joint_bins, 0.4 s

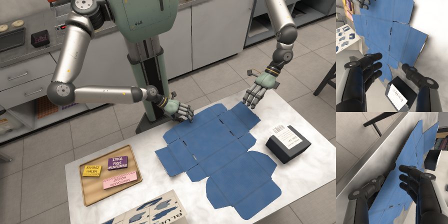R joints 65 41 -118 118 3 -39 69, 445 3 34, 48 55 -69, 40 56 72, 33, tips 0 -26 145, 23 24 147, 0 24 147, -23 24 147. L joints 73 66 -93 91 -40 25 43, 569 277 120, 22 -66 -71, -15 70 -70, 44, tips 0 32 145, 23 -30 147, 0 -30 147, -23 -30 147. Torso joints 834. Base. Camera 962 -247 867, -58 18 -80, 43 90 -11

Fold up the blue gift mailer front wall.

128 128 128 128 128 128 128 66 128 128 128 128 128 128 128 128 128 128 128 128 154 89 117 137 93 79 156 109 128 130 128 128 125 128 128 125 128 128 126 128 128 128 128 128
